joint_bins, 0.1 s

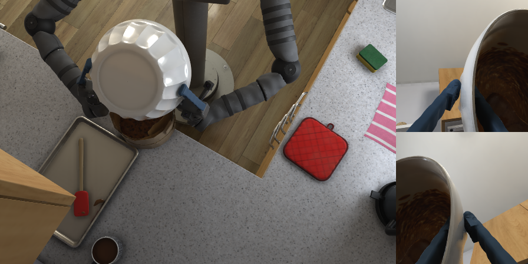R joints 58 47 -81 92 -85 -125 -5, 477 -221 1229, -17 22 96, 0 -98 22, 5. L joints 61 25 -85 86 -90 -104 -11, 524 31 1229, 0 -25 97, -31 -92 -24, 6. Camera 883 115 2120, -26 -2 -97, -10 100 0

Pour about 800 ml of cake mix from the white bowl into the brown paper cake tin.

128 128 128 129 129 130 127 0 129 130 127 132 130 132 123 0
